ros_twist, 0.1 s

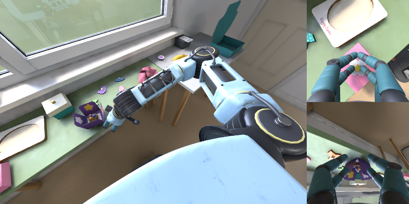R 390 36 75, 37 38 -85, -71 70 1, 43, tips 19 -30 131, 19 30 131, -19 30 131, -19 -30 131. L 398 533 60, 37 -21 -90, -49 -87 0, 0, tips 19 5 131, 19 -7 131, -19 -15 131, -19 13 131. Base. Camera 116 -32 528, 50 -27 -82, -48 -88 0

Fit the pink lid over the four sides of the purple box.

right_twist: {linear: {x: 0.000, y: 0.000, z: 0.000}, angular: {x: 0.00, y: 0.00, z: 0.00}}
right_gripper: {position: 0.043}
right_thumb: {thumb_x: 0.000, thumb_y: 0.000, thumb_z: 0.000}
right_index: {index_x: 0.000, index_y: 0.000, index_z: 0.000}
right_middle: {middle_x: 0.000, middle_y: 0.000, middle_z: 0.000}
right_ring: {ring_x: 0.000, ring_y: 0.000, ring_z: 0.000}
left_twist: {linear: {x: 0.016, y: -0.045, z: 0.207}, angular: {x: -0.02, y: 0.12, z: 0.00}}
left_gripper: {position: 0.000}
left_thumb: {thumb_x: 0.000, thumb_y: 0.000, thumb_z: 0.000}
left_index: {index_x: 0.000, index_y: 0.000, index_z: 0.000}
left_middle: {middle_x: 0.000, middle_y: 0.000, middle_z: 0.000}
left_ring: {ring_x: 0.000, ring_y: 0.000, ring_z: 0.000}
cmd_vel: {linear: {x: 0.000, y: 0.000}, angular: {z: 0.00}}
